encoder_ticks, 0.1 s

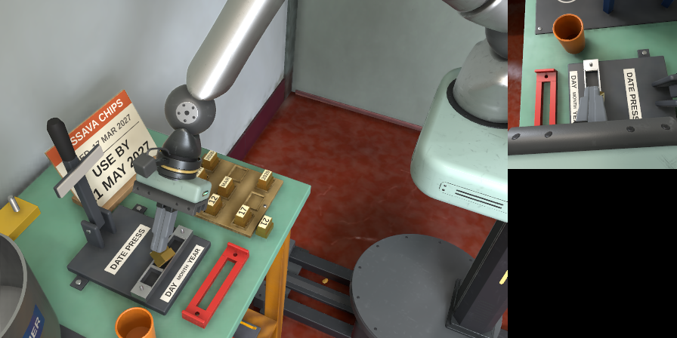R joints -25 54 27 90 19 17 110, 461 518 74, 0 57 -82, 100 0 0, 0. Torso joints 530. Camera 114 899 767, 29 -62 -72, -90 -43 0
1769,2663,2356,3076,2263,2245,3300,0,530

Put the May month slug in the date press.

1766,2661,2354,3075,2257,2249,3294,35,530
